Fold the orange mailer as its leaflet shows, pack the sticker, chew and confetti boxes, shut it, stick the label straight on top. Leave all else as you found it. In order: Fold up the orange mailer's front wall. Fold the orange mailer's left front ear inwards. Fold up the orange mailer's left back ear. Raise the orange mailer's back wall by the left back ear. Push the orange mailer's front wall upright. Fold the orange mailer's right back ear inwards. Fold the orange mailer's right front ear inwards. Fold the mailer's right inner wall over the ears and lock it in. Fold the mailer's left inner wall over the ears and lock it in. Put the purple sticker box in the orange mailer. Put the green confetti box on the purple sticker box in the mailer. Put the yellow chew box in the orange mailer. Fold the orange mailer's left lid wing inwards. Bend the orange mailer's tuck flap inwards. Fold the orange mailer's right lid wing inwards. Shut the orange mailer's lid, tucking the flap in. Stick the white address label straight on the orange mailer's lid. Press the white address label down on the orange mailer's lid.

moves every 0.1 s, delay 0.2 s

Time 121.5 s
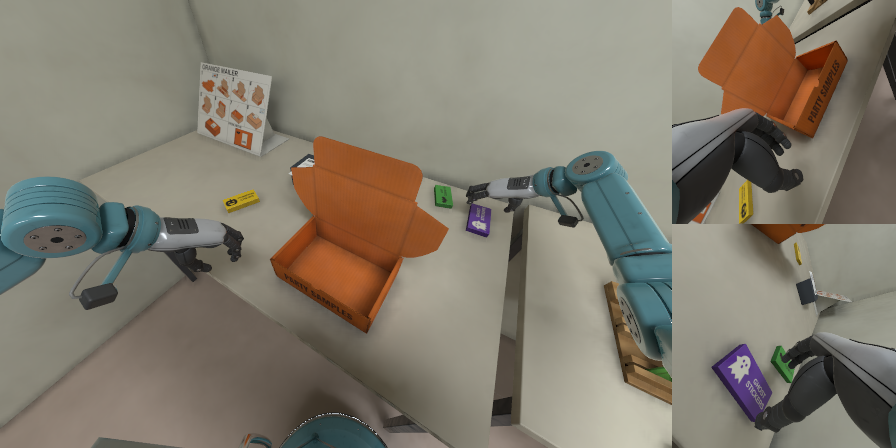C547 R612606370519589542409500542082t515498624i521595625m504595625e608568274 L445591311492599513418501443034t515478624i521428625m504428625e373562250 E505547

R500501500
R501514500500501500500
R504530501500503500500
R504534501
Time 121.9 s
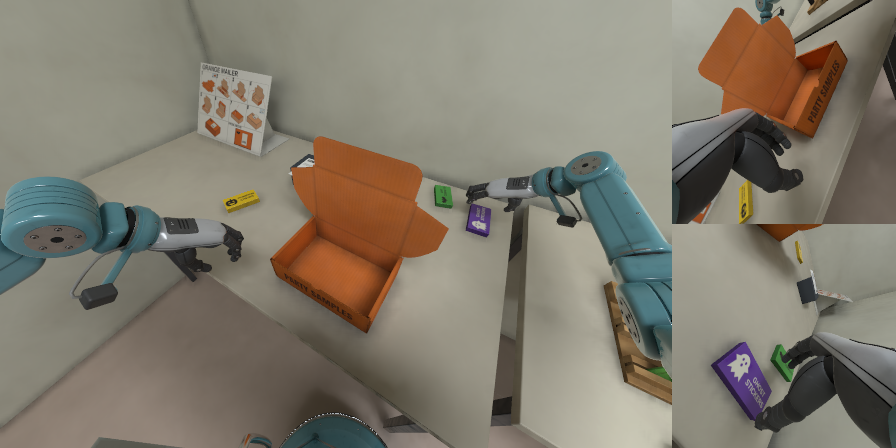C547 R612607370520588542410500543082t515498624i521595625m504595625e607568274 L445591311492599513418501443034t515478624i521428625m504428625e373562250 E505547

R502527501
R501515500500501500500
hold
hold
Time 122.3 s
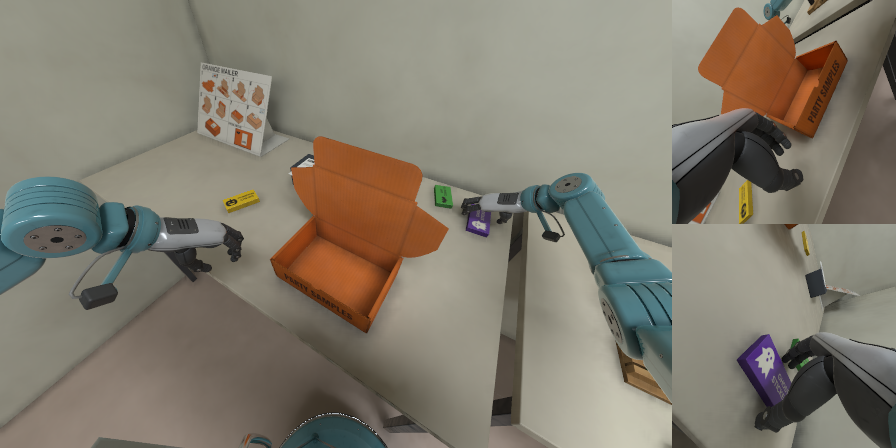C547 R613618370521588542411500545082t515498624i521595625m504595625e605570275 L445591311492599513418501443034t515478624i521428625m504428625e373562250 E505547

R500500500t500501500i500497500m500498500
Rt500507500i500492500m500493500
Rt500511500i500487500m500488500
Rt500511500i500487500m500488500
Rt500511500i500488500m500488500
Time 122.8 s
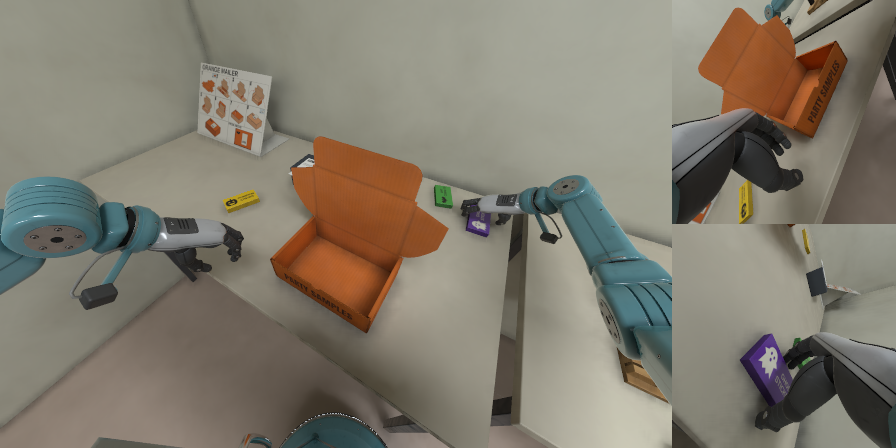C547 R613620370522588541411500546077t515500625i521592625m504593625e604571275 L445591311492599513418501443034t515478624i521428625m504428625e373562250 E505547

Rt500510500i500495500m500495500
Rt500498500i500499500m499500500
Rt500503500i500498500m500499500
Rt500508499i500494500m500497499
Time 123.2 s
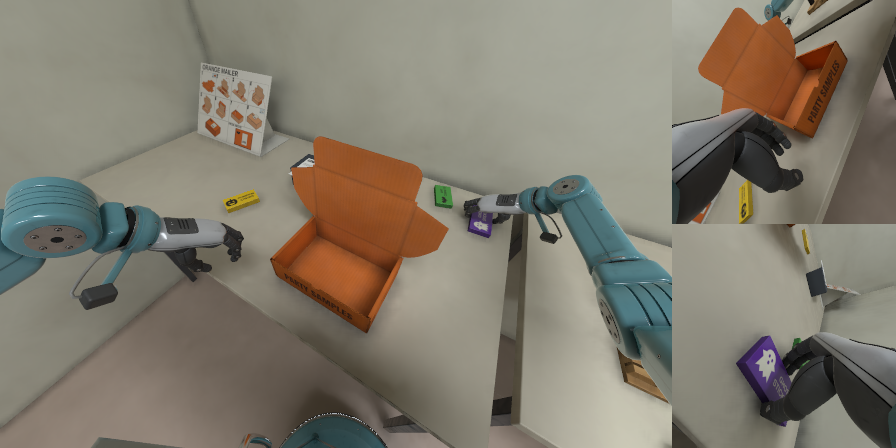C547 R613620370521588541411500546056t515510625i521581625m504581626e604571275 L445591311492599513418501443034t515478624i521428625m504428625e373562250 E505547

Rt501512499i500493500m500496499
Ri500493499
Rt501512499i500490499m500494499
hold
hold
Rt500512499
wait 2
R500490500
R499478499
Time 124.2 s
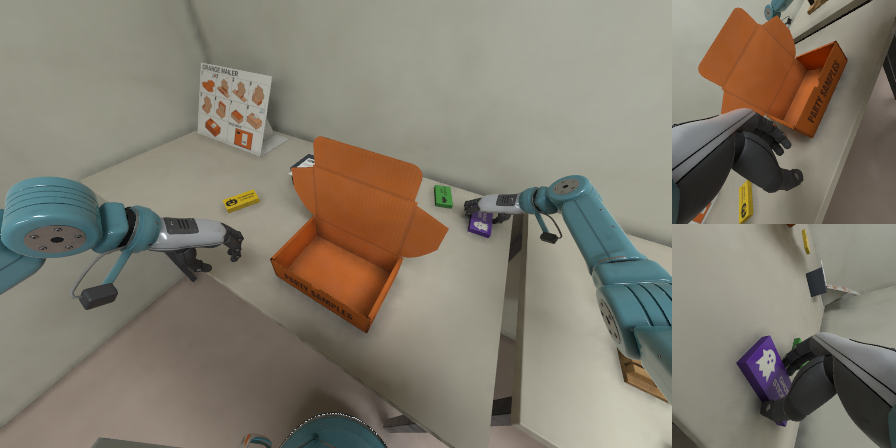C547 R613620370521588541411500546053t515511624i521579625m504579625e604571275 L445591311492599513418501443034t515478624i521428625m504428625e373562250 E505547

R496469495
R491466488
R486466481
R481468475499500501500
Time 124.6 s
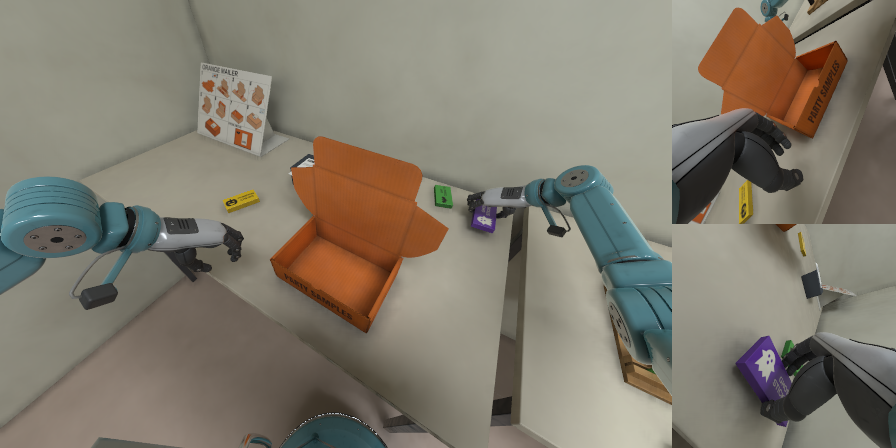C547 R612612369522588541411500546053t515511625i521579625m504579625e607570273 L445591311492599513418501443034t515478624i521428625m504428625e373562250 E505547

R475477468498499502500
R471486463497498502500
R469493460495497502500
R468497458495496503500
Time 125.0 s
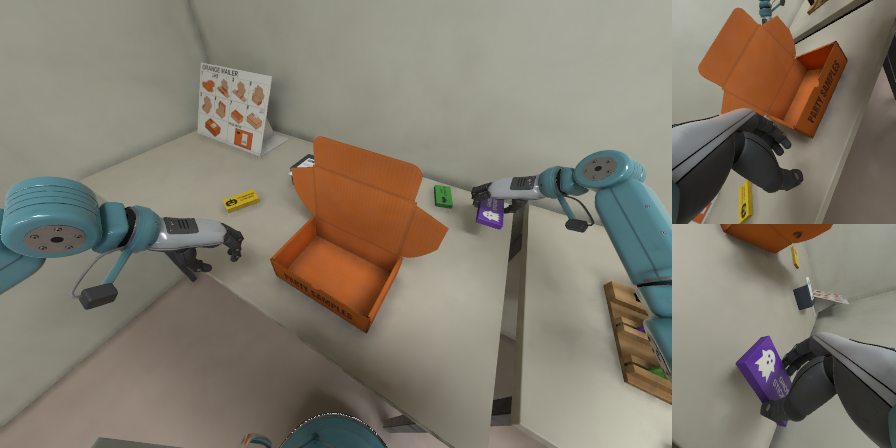C547 R605599359521589540411500546053t515511625i521579625m504579625e614573263 L445591311492599513418501443034t515478624i521428625m504428625e373562250 E505547

R468499457495496503500
R468499457495497503500
R467499458495497503500
R468499458495497503500
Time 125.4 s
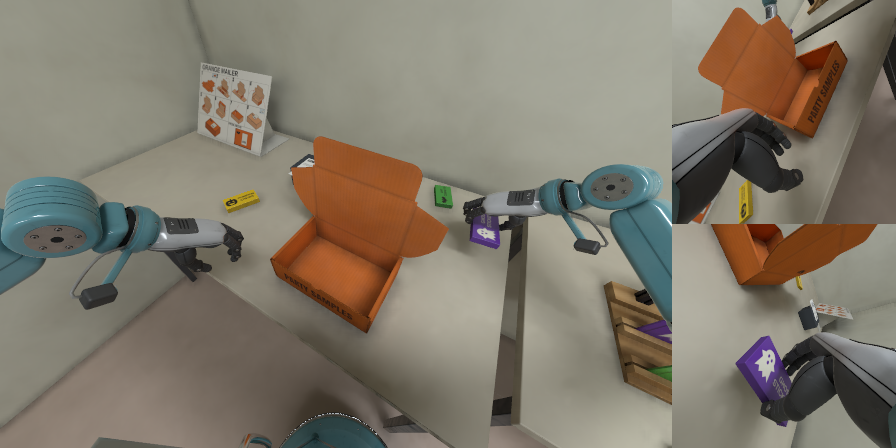C547 R591597341517592536409501542053t515511625i521579625m504579625e620576252 L445591311492599513418501443034t515478624i521428625m504428625e373562250 E505547

R468498458494497502500
R468498458494497502500
R467498458495496503500
R467499460495497503500
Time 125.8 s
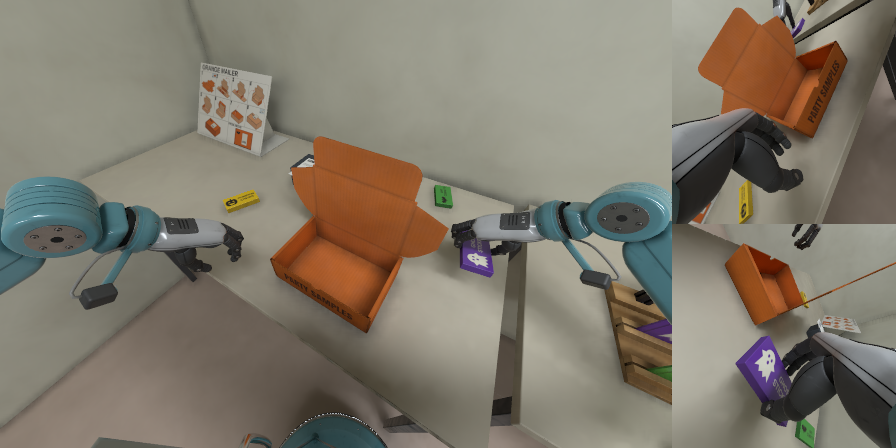C547 R577596322513595530407501538053t515511625i521579625m504579625e623577243 L445591311492599513418501443034t515478624i521428625m504428625e373562250 E505547

R465499466
R463499473
R459499483500501500500
R455500493502503499500e472522529
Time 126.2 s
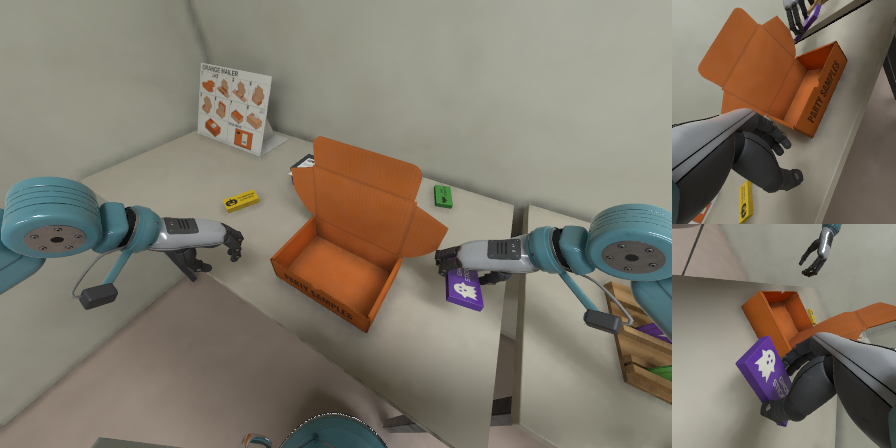C547 R564596307510596524406501535053t515511625i521579625m504579625e624578239 L445591311492599513418501443034t515478624i521428625m504428625e373562250 E505547

R450500505505505498500e460525538
R448500514507507497500e451523543
R448500519508508497500
R449500521509508497500
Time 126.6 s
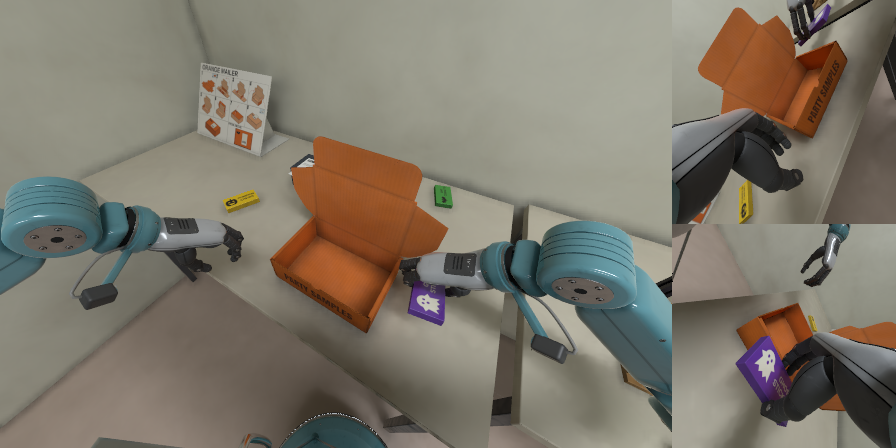C547 R543596302513595527408501539053t515511625i521579625m504579625e612587250 L445591311492599513418501443034t515478624i521428625m504428625e373562250 E505547

R449500521509508496500
R453500520508507496500
R471500513506504498500
R491500505
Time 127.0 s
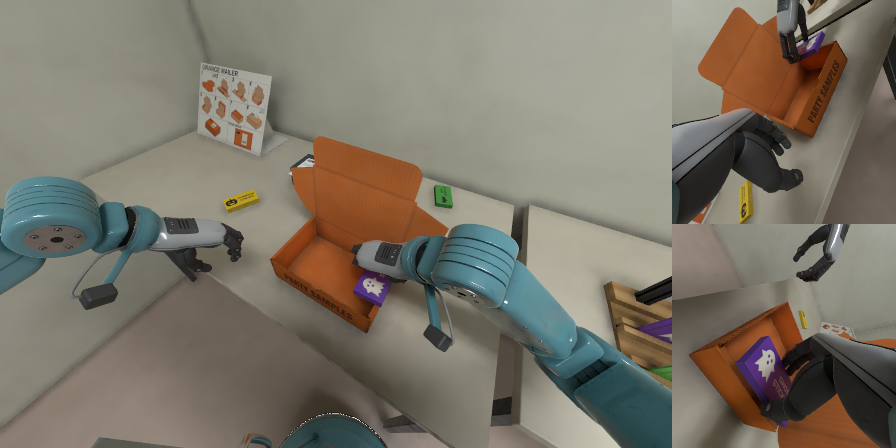C547 R521596310522591536413501550053t515511625i521579625m504579625e589592267 L445590311492599513418501443034t515478624i521428625m504428625e373562251 E505547

hold
hold
hold
R500500500
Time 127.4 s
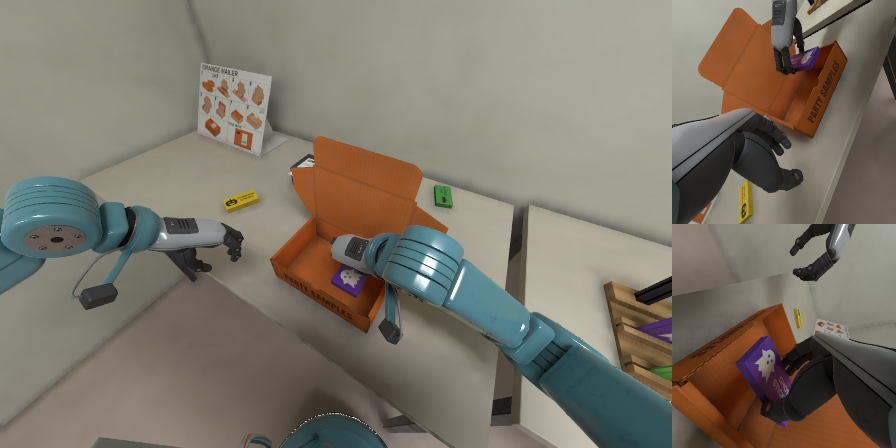C547 R514596314525588540415500553053t515511625i521579625m504579625e581592271 L445590311492599513418501443034t515478624i521428625m504428625e373562250 E505547

hold
R501500499
hold
hold
hold
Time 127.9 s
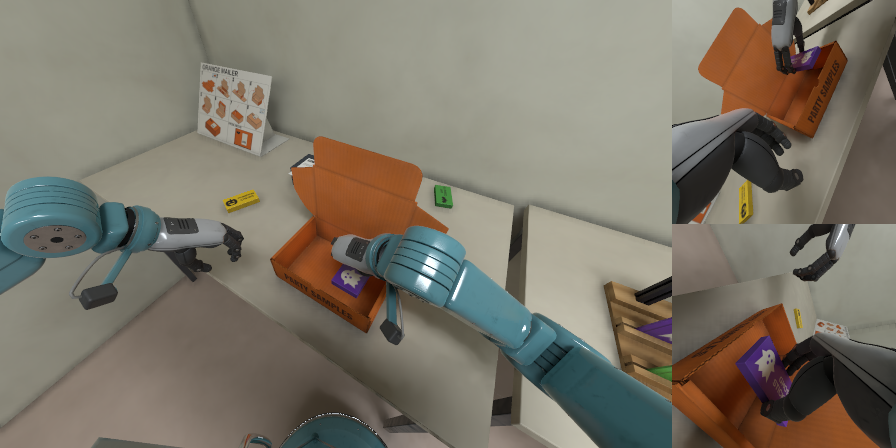C547 R514596313525588540415500553053t515511625i521579625m504579625e581592270 L445591311492599513418501443034t515478624i521428625m504428625e373562250 E505547

R500520500
R500540500
R500547500
R499543500500500500500t500510499i500494499m500497499
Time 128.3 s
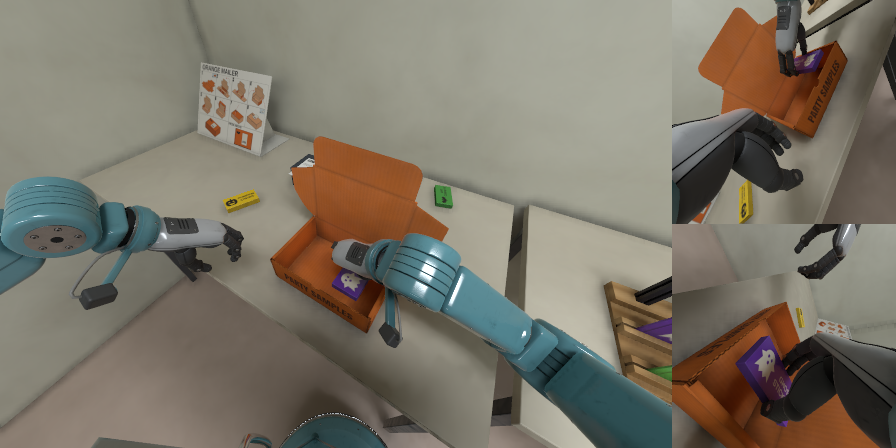C547 R514601313525588540415500553053t515511625i521579625m504579625e582593269 L445591311492599513418501443034t515478624i521428625m504428625e373562250 E505547

R500533500t500503500i500498500m500499500
R500521499t500499500i500501500m500501500
R500510499t500499500i500501500m500501500
R500503500t500499500i500502500m500502500
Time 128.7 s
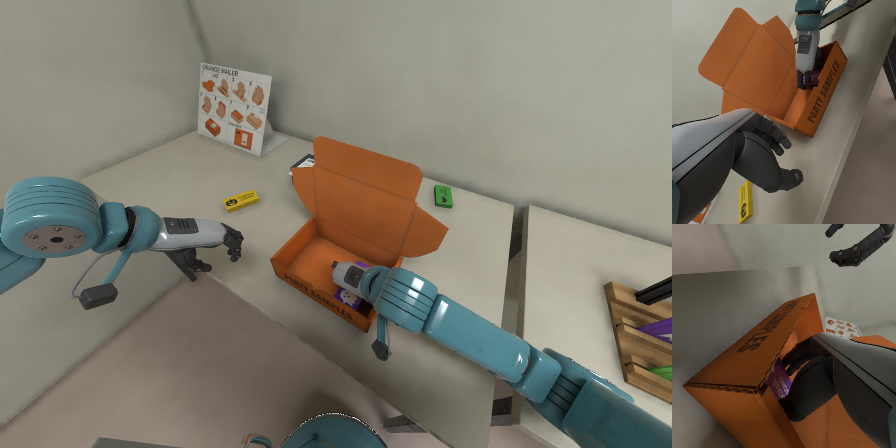C547 R514618314525588540415500553054t515510624i521579625m504580625e586599260 L445591311492599513418501443034t515478624i521428625m504428625e373562250 E505547

Rt500498500i500503500m500503500
R500498500t500495500i500508500m500507500
R500480500t500495500i500510500
R500459500t500498500i500507500
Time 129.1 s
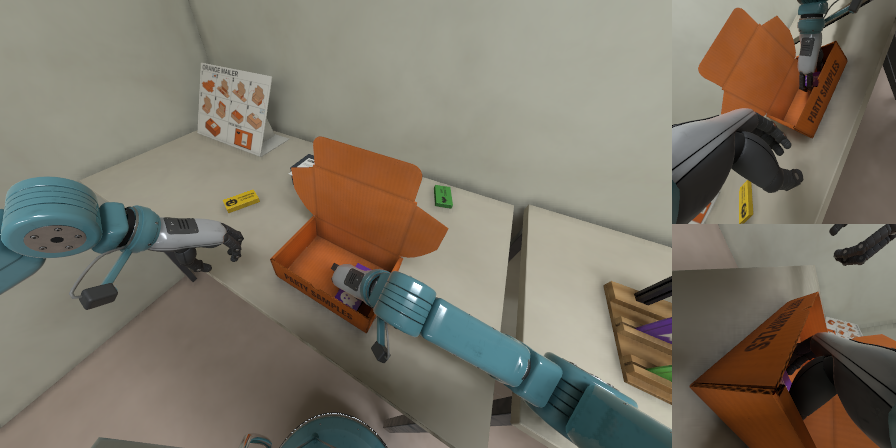C547 R514619313525588540415499553059t515508624i521581625m504582625e587599258 L445591311492599513418501443034t515478624i521428625m504428625e373562250 E505547

R504453500499501500500i500501500
R509458499t500501500
R518468498498502501500t500501500
R527476496497503502500
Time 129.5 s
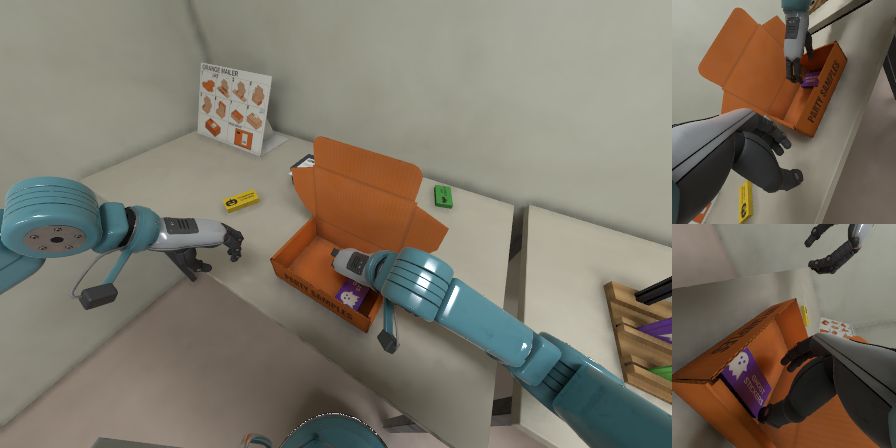C547 R515603313525589539416500554068t515505624i521589625m504587625e584596264 L445591311492599513418501443034t515478624i521428625m504428625e373562250 E505547

R538485495495503503500
R545492495495504504500
R548495494495505504500
R548496492495504504500
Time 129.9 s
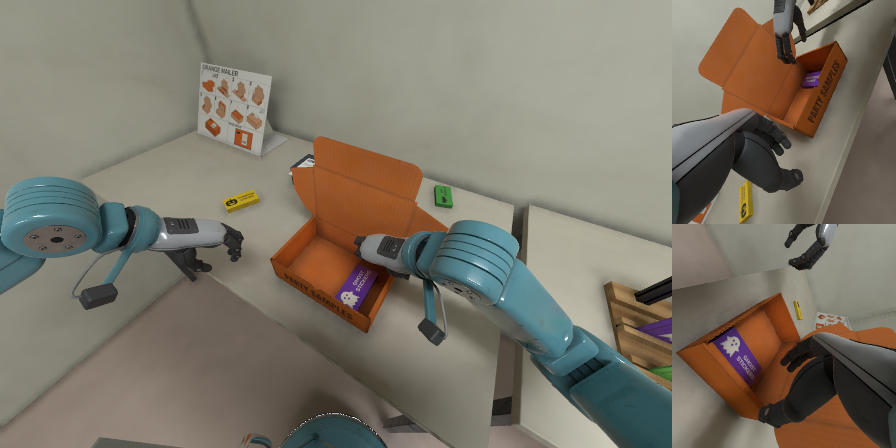C547 R529594311522591534418499557067t515505624i521588625m504588625e591592266 L445591311492599513418501444034t515478624i521428625m504428625e373562250 E505547

R547497491495504504500
R547497489495504503500
R547497488496503503500
R547497487496503503500
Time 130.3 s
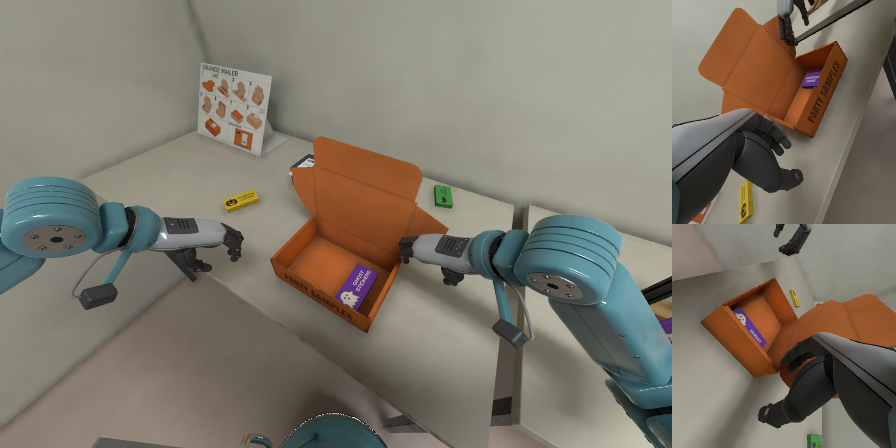C547 R549593307518595526421499562067t515505624i521588625m504588625e608589254 L445591311492599513417501444034t515478624i521428625m504428625e373562250 E505547

R549498485496503502500
R551498483496503502500e527476448
R551497483497503502500e516483449
R551497483497503502500e505494455
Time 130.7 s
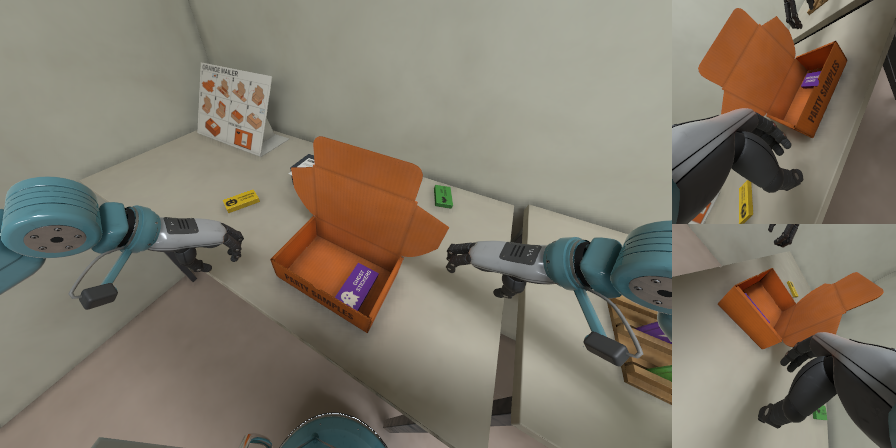C547 R570592301515597519424499565067t515505624i521588625m504588625e624580235 L445591311492599513417501444034t515478624i521428625m504428625e373561250 E505547

R552498483496503502500e496504464
R553498482496503502500
R553498482496503502500
R548498483496503502500
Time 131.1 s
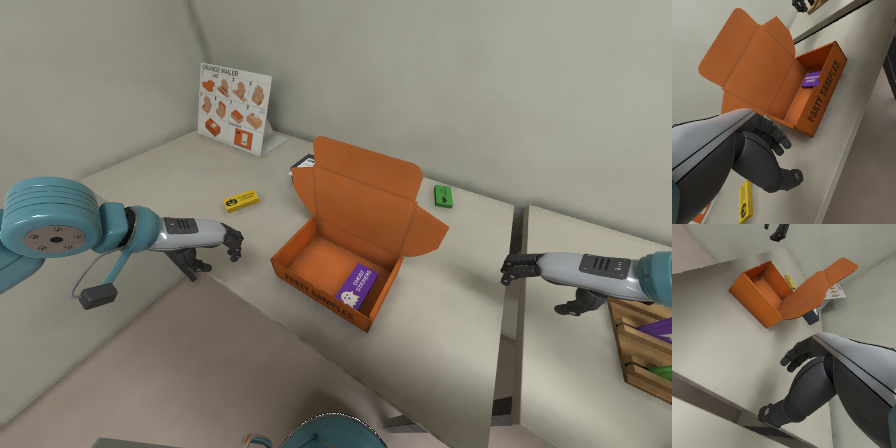C547 R592590293512598514427499568067t515505624i521588625m504588625e627576215 L445591311492599513417501444034t515478624i521428625m504428625e373562250 E505547

R530499490
R511501496
hold
hold
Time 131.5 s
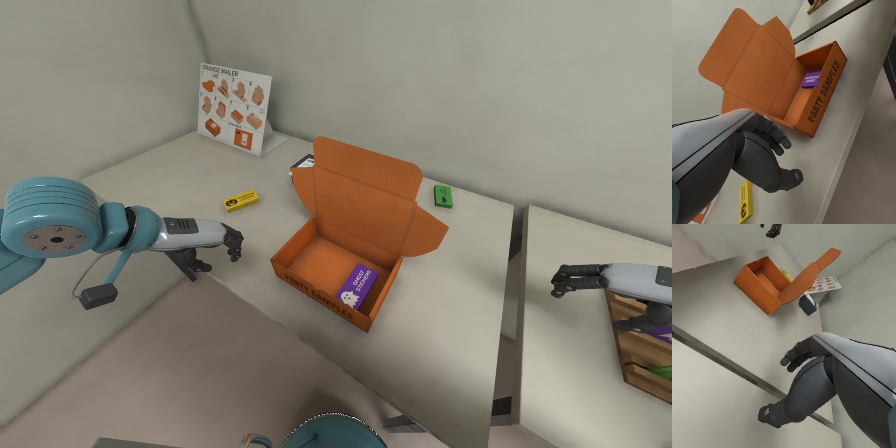C547 R608589288509599511428499570067t515505624i521588625m504588625e624578208 L445591311492599513418501443034t515478624i521428625m504428625e373562250 E505547

R500500501 B501501500
B506507505
B516517514
B527528523
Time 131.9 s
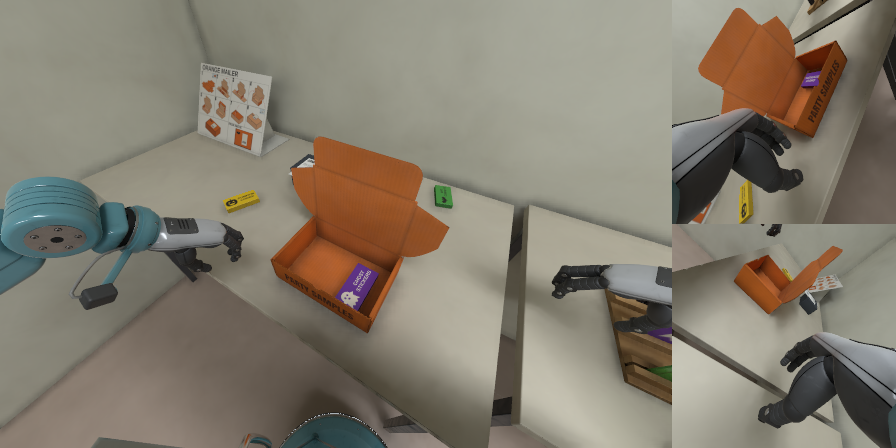C547 R608590288510599510429500570067t515505624i521588625m504588625e624579208 L445590311492599513418501443034t515478624i521428625m504428625e373562251 E505547

R498500502 B534536529
B536538531
B532534528
B525526522
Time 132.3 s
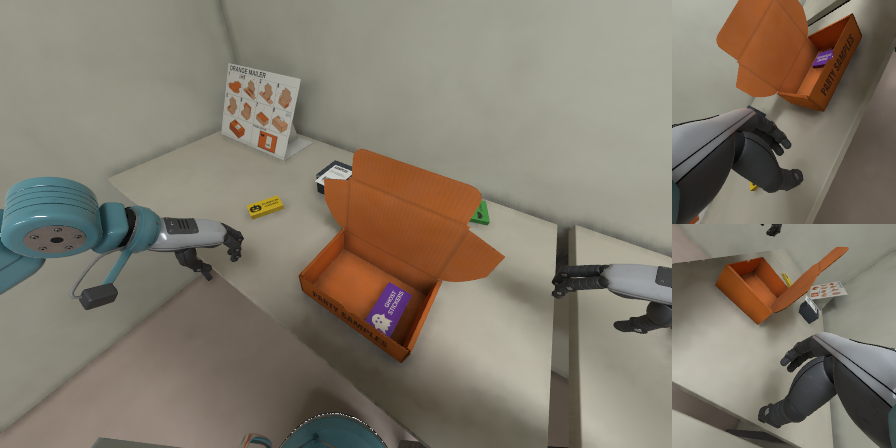C547 R608590288510599510429500570067t515505624i521588625m504588625e626578204 L445591311492599513418501443034t515478624i521428625m504428625e376562249 E505547

B515516513
hold
hold
hold
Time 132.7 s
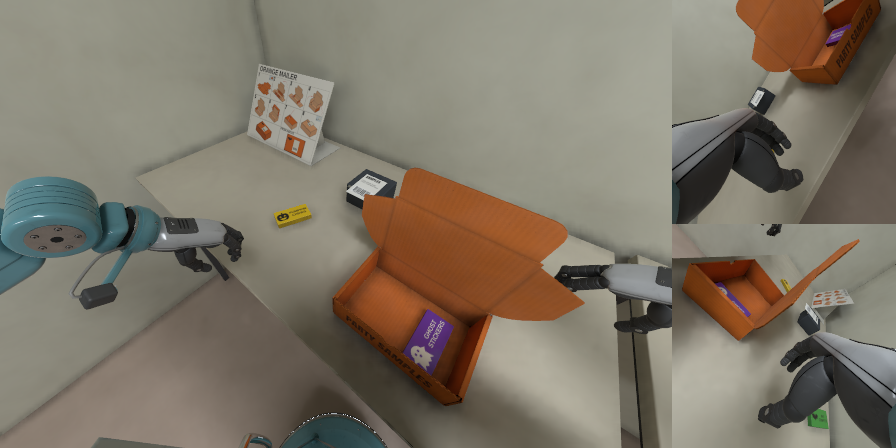C547 R608589287510599510429501570067t515505624i521588625m504588625e625578207 L445591311493599513417501444034t515478624i521428625m504428625e374561250 E505547

hold
hold
hold
hold
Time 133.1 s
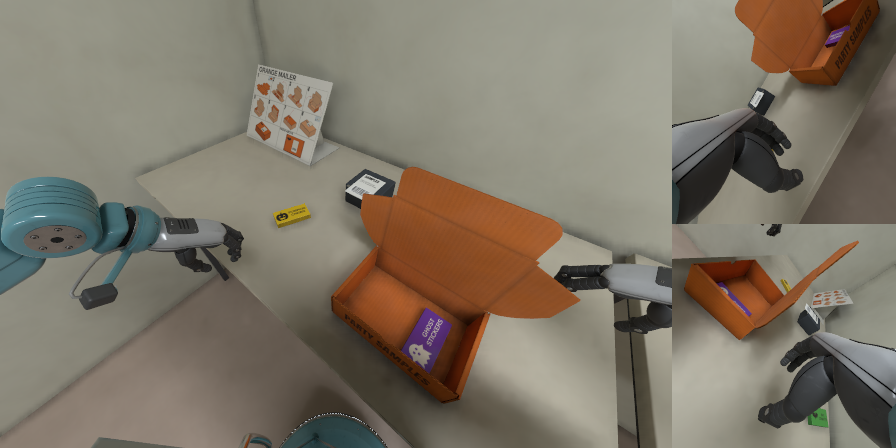C547 R608590288510599510429500570067t515505624i521588625m504588625e624578208 L445591311492599513418501443034t515478624i521428625m504428625e373562250 E505547

hold
R507504518502497498500m500501500
R515509536504495497500t500499500i500501500
R519511543505494497500
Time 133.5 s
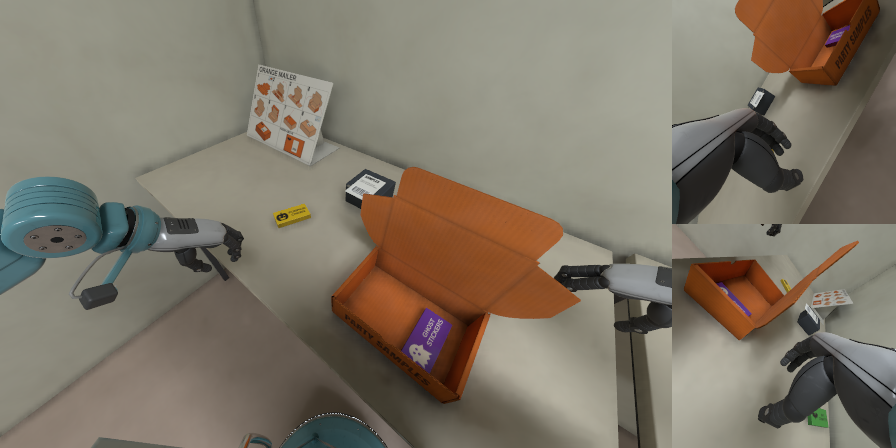C547 R608590289510599511428500570067t515505624i521588625m504588625e624578208 L445591311492599513418501443034t515478624i521428625m504428625e373562250 E505547

R518510543506494496500m500501500
R518510543506494496500t500499500i500501500m500501500
R519510543506494496500t500498500i500502500m500502500
R519511545506494496500i500501500e499499535
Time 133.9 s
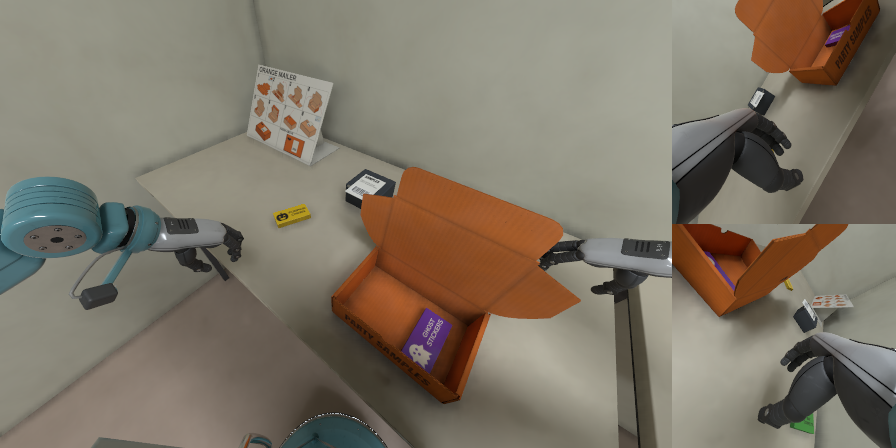C547 R615594305513598517423499564069t515505624i521589625m504589625e629573218 L445591311492599513418501443034t515478624i521428625m504428625e373562250 E505547

R520511547507494496500i500501500m500502500e493506541
R520512548507493496500i500501500m500501500
R520512548507493496500t500499500m500501500
R520511549506493495500i500501500
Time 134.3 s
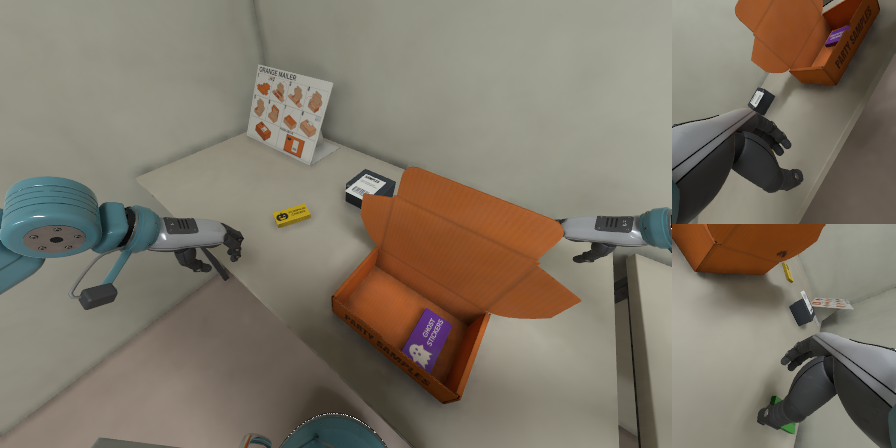C547 R624599327517595528417498556072t515503625i521590625m504591625e629571233 L445590311492599513418501443034t515478624i521428625m504428625e373562250 E505547

R519511548506493495500t500498500i500502500m500501500
R517510543506494496500m500501500
R515509537505495496500i500501500
R512507530504496497500
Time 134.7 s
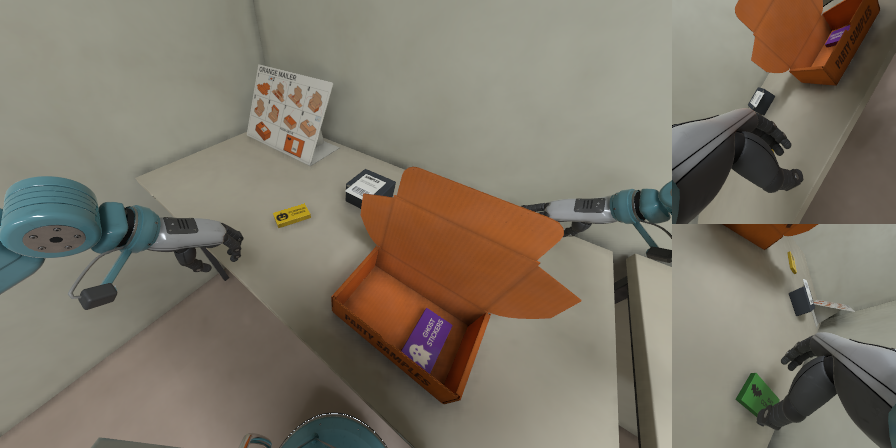C547 R633604347518591537411499546075t515502625i521592625m504591625e622571254 L445590311492599513418501443034t515478624i521428625m504428625e373561250 E505547

R506504518
R501501507501499499500
hold
hold
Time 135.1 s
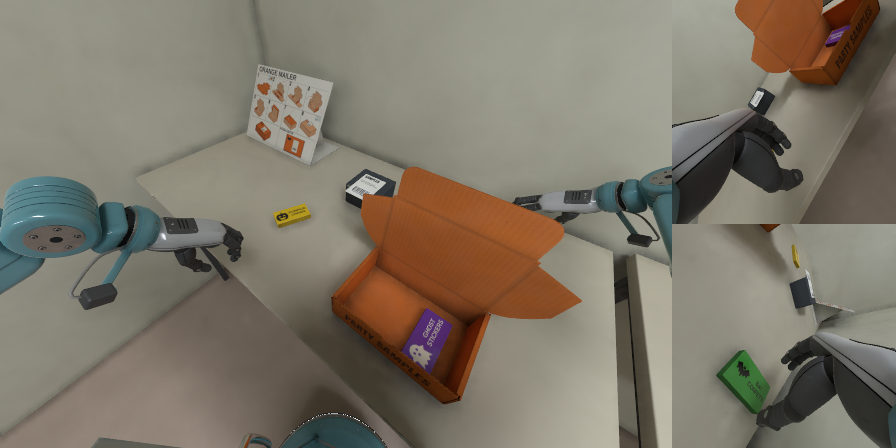C547 R637606357519589542409499542076t515501625i521592625m504592625e615562270 L445590311492599513418501443034t515478624i521428625m504428625e373561250 E505547

R499511496503497498500
R498522491505495498500
R499527492503496499500
R499524497502498499500
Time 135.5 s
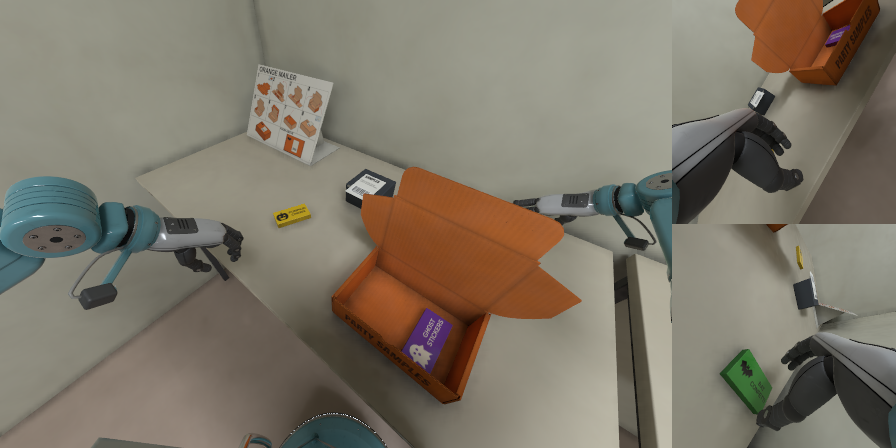C547 R637609356520587545408500539076t515501625i521592625m504592625e615564269 L445590311492599513418501443034t515478624i521428625m504428625e373561250 E505547

R498520500
R500515500
R500508500
R500502500
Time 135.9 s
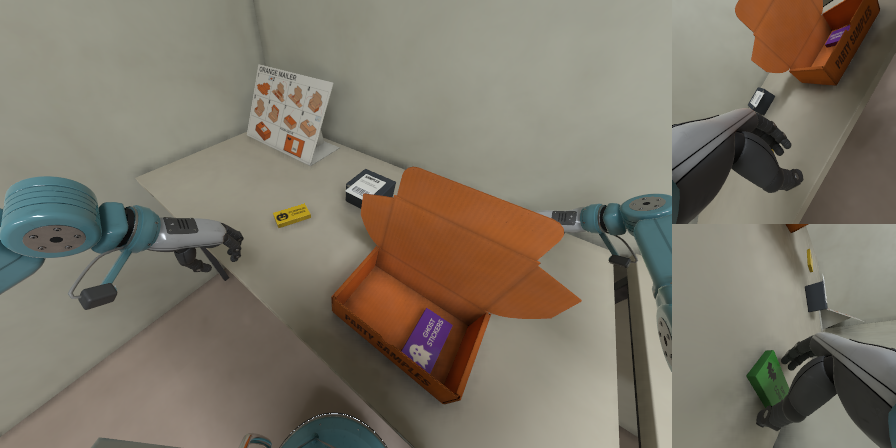C547 R636619355519585548407500537076t515501625i521592625m504592625e614569267 L445590311492599513418501443034t515478624i521428625m504428625e373561250 E505547

hold
Rt500505500i500495500m500494500
Rt500510500i500489500m500489500
Rt500511500i500488500m500488500
Rt500511500i501488500m500488500
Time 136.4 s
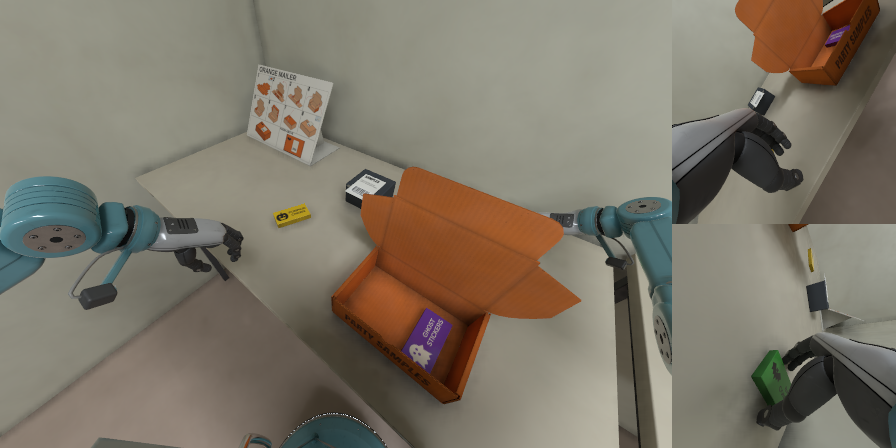C547 R636620355519585548407500537071t515504625i521590625m504589625e614569267 L445590311492599513418501443034t515478624i521428625m504428625e373561250 E505547

Rt500510500i501489500m500495500
Rt500508500i501495500m500495500
Rt500499500i501500500m500499500
Rt501503499i500497499m500497499
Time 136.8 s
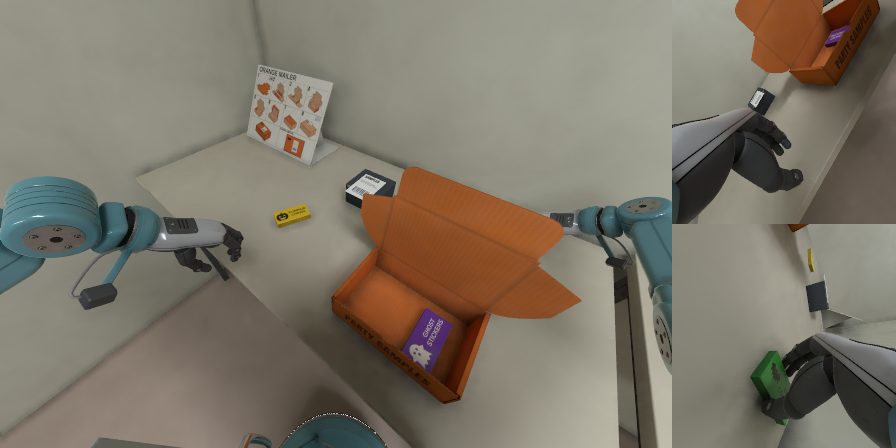C547 R636619355519585548407500537049t515514625i521578626m504578626e614569267 L445590311492599513418501443034t515478624i521428625m504428625e373562250 E505547

Rt501508499i500494499m500496499
Rt501512498i500492499m500496499
hold
Rt500512498i500492499m500494499
Rt500511499i500491499
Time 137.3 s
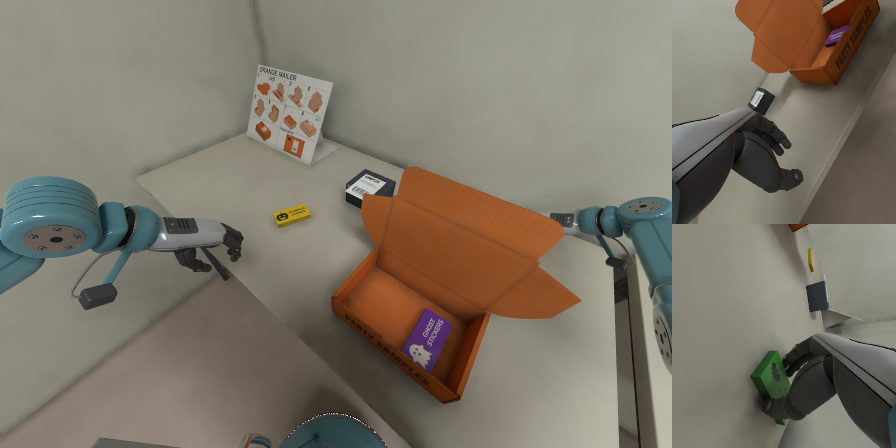C547 R636620355519585548407500537047t516515624i521577625m504577625e614569267 L445590311492599513418501443034t515478624i521428625m504428625e373561250 E505547

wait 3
R500491500
R499479499
R494469495500500500500
R487466490500501500500
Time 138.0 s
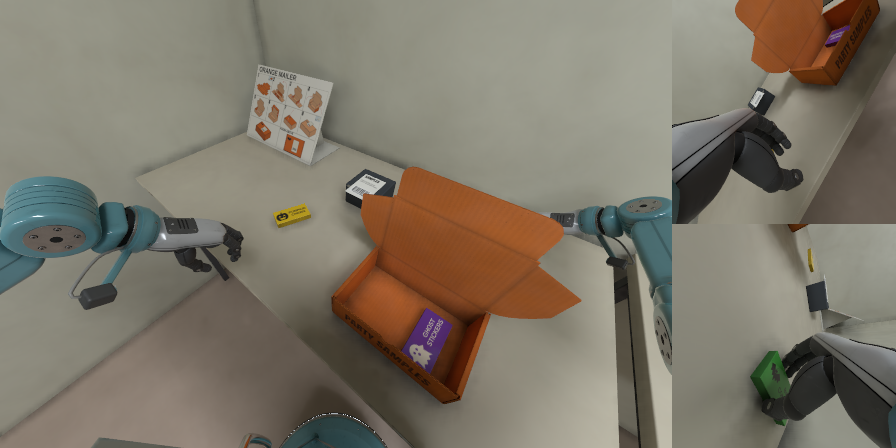C547 R636618355519586548407500537047t515514624i521576625m504576625e614569267 L445590311492599513418501443034t515478624i521428625m504428625e373561250 E505547

R480463485
R477463483500501501500
R484475488500501501500
hold
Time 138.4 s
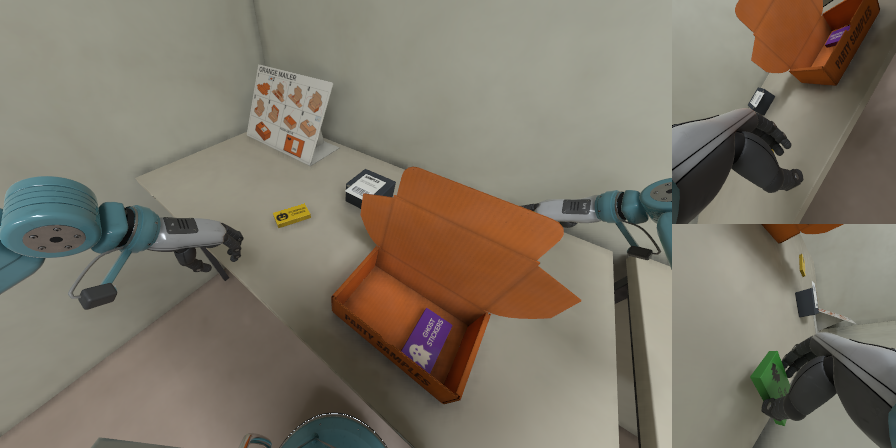C547 R631604351520586548407501538047t515514624i521576625m504576625e619572257 L445590311492599513418501443034t515478624i521428625m504428625e373561250 E505547

hold
hold
B500500499
B498505493
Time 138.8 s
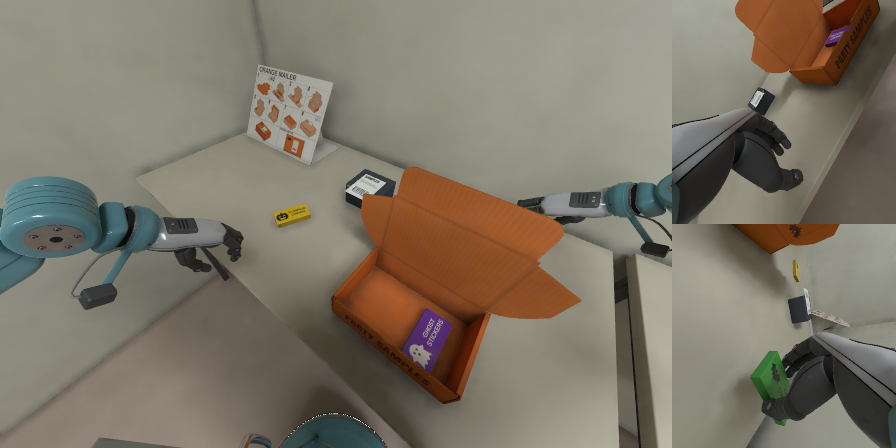C547 R627598348520586547408500539047t515514624i521576625m504576625e622572253 L445590311492599513418501443034t515478624i521428625m504428625e373561250 E505547

B496514480
B495524466
B494533453
B492541443
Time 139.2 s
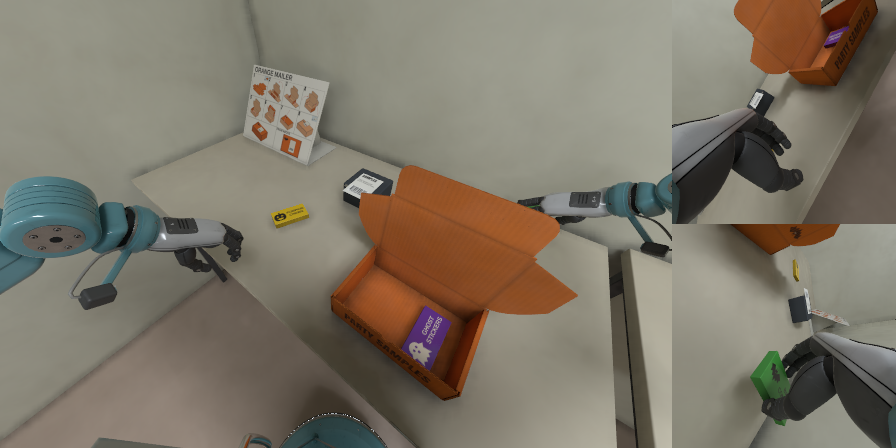C547 R627598348520586547408500539047t515514624i521576625m504576625e621572253 L445590311492599513418501443034t515478624i521428625m504428625e372561250 E505547

B491546436
B491550431
B491551429
B491550429
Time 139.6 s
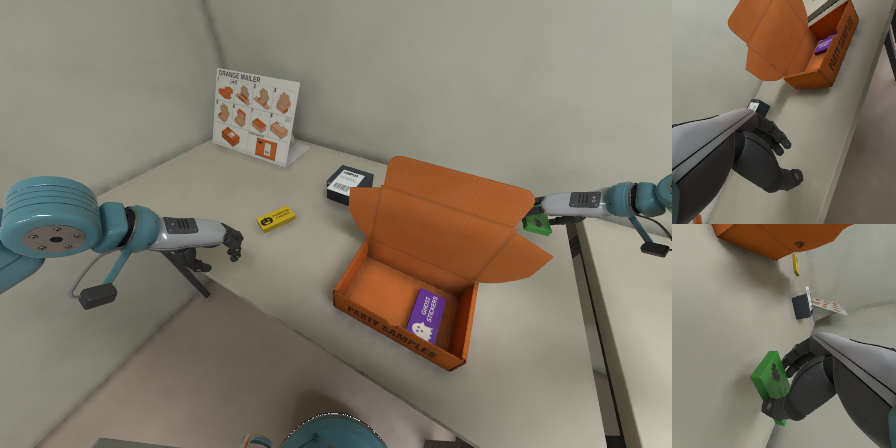C547 R627598348520586548408500539047t515514624i521576625m504576625e621572254 L445590311492599513418501443034t515478624i521428625m504428625e373562251 E505547

B491547433
B492542440
Rt500513498i500493499m501495499 B493536450
B495528461
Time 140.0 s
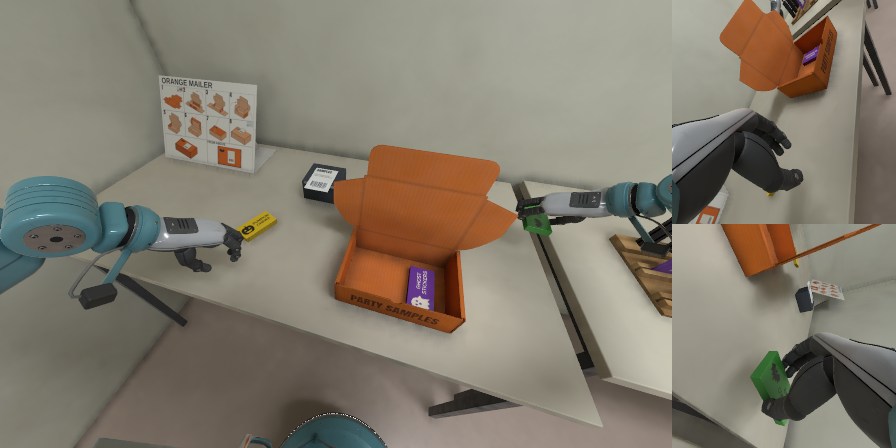C547 R627598348520586548408500539047t515514624i521576625m504576625e622572254 L445590311492599513418501443034t515478624i521428625m504428625e373562251 E505547

B497518473
B498508487
hold
hold
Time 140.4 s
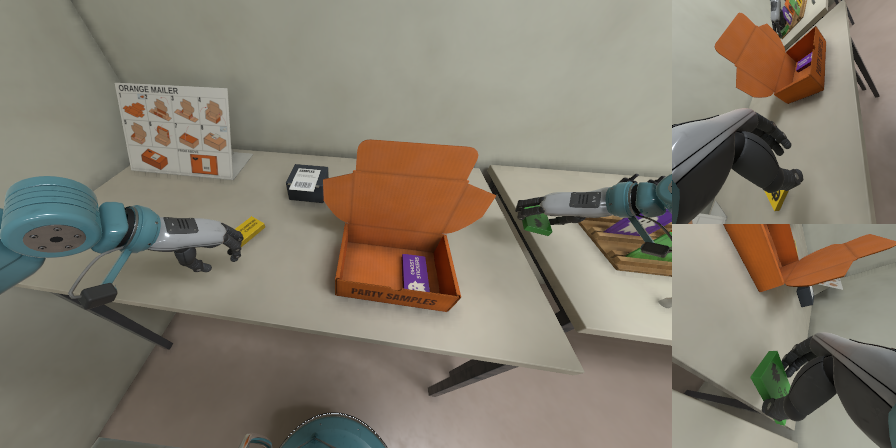C547 R627598348520586548408500539047t515514624i521576625m505576625e622572254 L445590311492599513417501444034t515478624i521428625m504428625e373562251 E505547

hold
hold
hold
R482499486500498500500
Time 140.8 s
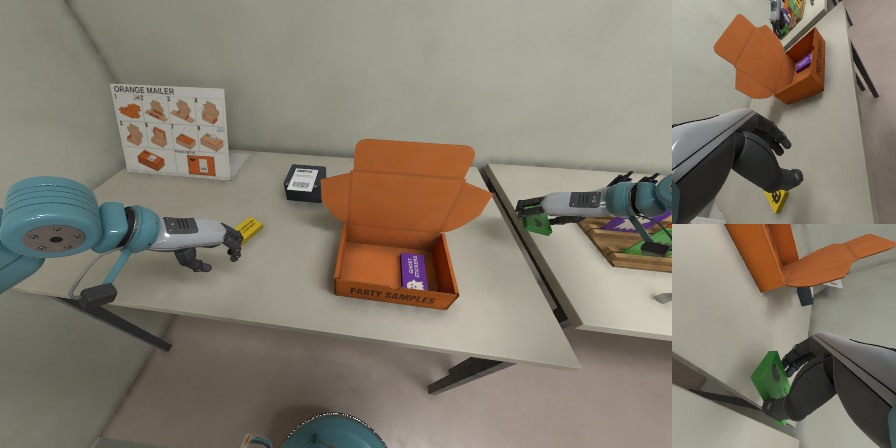C547 R627598348520586548408500539047t515514624i521576625m505576625e622572253 L445590311492599513418501443034t515478624i521428625m504428625e373561250 E505547

R464499473500497500500
R457499466500496500500
R456499466500496500500
R456499467500496501500
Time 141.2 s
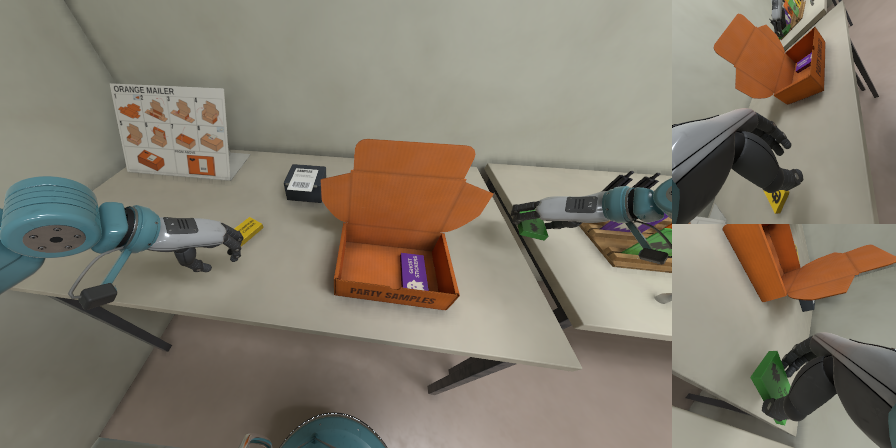C547 R622598344519586548407500537047t515514624i521576625m505576625e623575247 L445590311492599513418501443034t515478624i521428625m504428625e373561250 E505547

R456499468500496501500
R457499471499496501500
R459499475499496500500
R458499480500495500500
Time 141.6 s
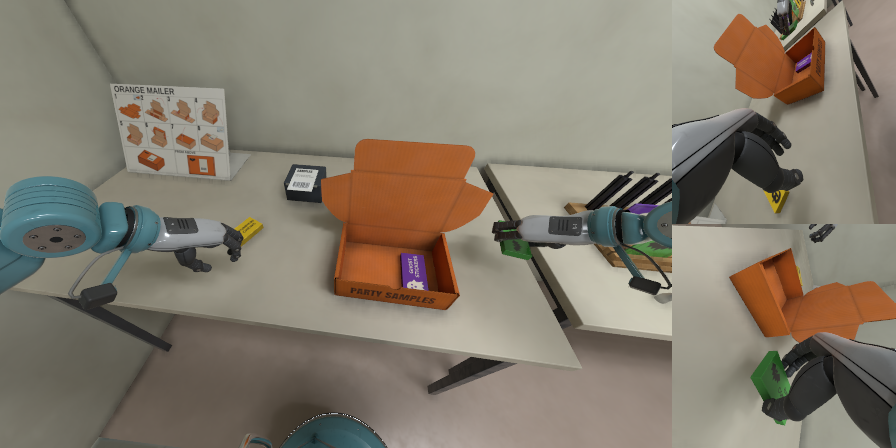C547 R601597328517585549405500532047t515514624i521576625m505576625e625577234 L445590311492599513418501443034t515478624i521428625m504428625e373561250 E505547

R457499485500495501500
R453499491500495501500e490512511
R451499495500495500500e486515520
R450498499500495500500e483515526
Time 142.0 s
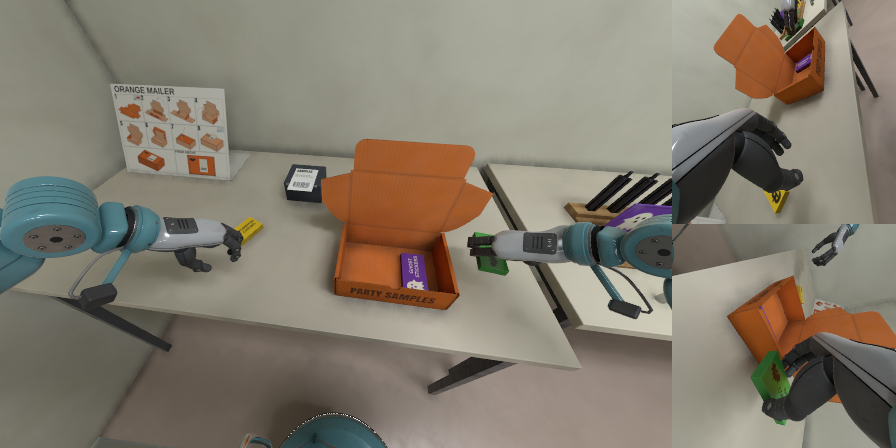C547 R583597319513586550403500525047t515514624i521576625m505576625e625579231 L445590311492599513418501443034t515478624i521428625m504428625e373561250 E505547

R451498502499495501500t501512499e480514530
R452498504500495501500e476513531
R455499504500495500500e476512529
R472499503
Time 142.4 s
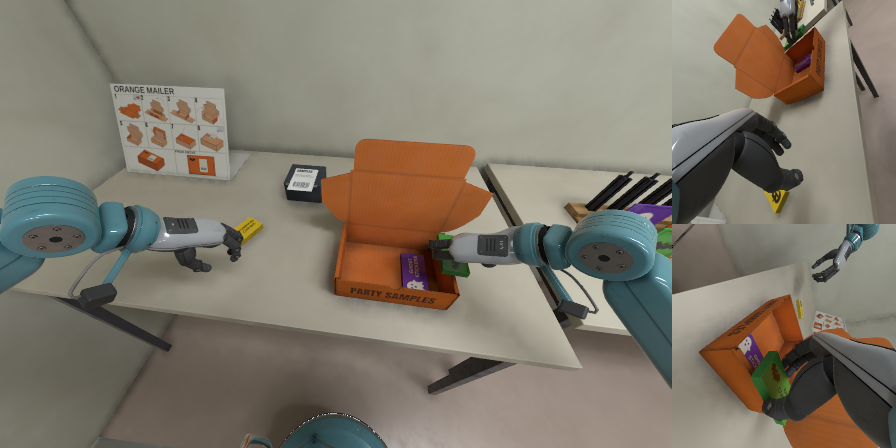C547 R564596318511586551402501520047t515514624i521576625m505576625e617586241 L445590311492599513418501443034t515478624i521428625m504428625e373561250 E505547

R490499501
hold
hold
R500519499 L496505514501511500500t500504500i500497500m500497500
